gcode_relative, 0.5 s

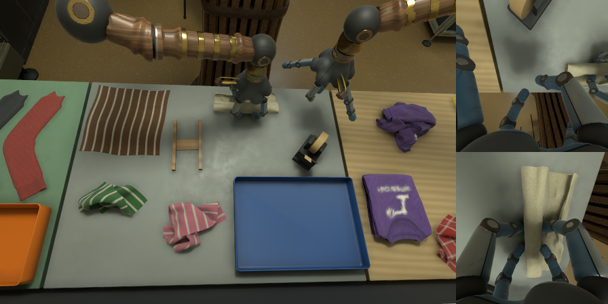R 391 2 19, 0 0 -100, -72 70 0, 57, tips 0 -38 179, 39 0 179, 0 39 179, -39 0 179. L 384 234 110, 0 0 -100, 71 -71 0, 26, tips 0 23 179, 146 0 157, 0 -23 179, -146 0 158. Base. Camera 890 -125 800, -37 7 -93, 1 100 7

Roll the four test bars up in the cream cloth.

T1 G91 G1 X0.0 Y0.0 Z0.0 A0.0 B0.0 C0.0 S38.8
T1 M100 (thumb) 0.0 8.5 0.0
T1 M100 (index) -6.5 0.1 0.2
T1 M100 (middle) 0.0 -7.5 0.2
T1 M100 (ring) 7.4 0.0 0.1
T2 G91 G1 X0.0 Y0.0 Z0.0 A0.0 B0.0 C0.0 S25.8
